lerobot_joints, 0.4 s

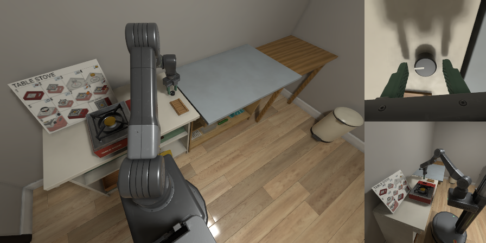R joints 29 66 58 0 56 -41, 598 -365 32, 1 0 -100, 21 -98 0, 50. Torso joints 500. Base. Camera -104 -39 732, 51 -29 -81, -50 -86 0
{"j1.pos": 28.5, "j2.pos": 66.2, "j3.pos": 57.6, "j4.pos": 0.4, "j5.pos": 55.8, "j6.pos": -40.7, "grip.pos": 45, "t1.pos": 500.0, "forward.pos": 0.0, "left.pos": 0.0, "turn_left.pos": 0.0}

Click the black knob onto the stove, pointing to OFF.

{"j1.pos": 28.5, "j2.pos": 67.4, "j3.pos": 57.5, "j4.pos": 0.4, "j5.pos": 54.6, "j6.pos": -40.8, "grip.pos": 45, "t1.pos": 500.0, "forward.pos": 0.0, "left.pos": 0.2, "turn_left.pos": 0.0}
